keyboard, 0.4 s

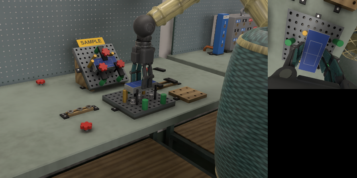R 43 387 1091, -1 100 -1, 62 0 -78, 58. Base. Camera 489, 1 36 93, 100 -3 0

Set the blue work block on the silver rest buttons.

> d1 f9 x10
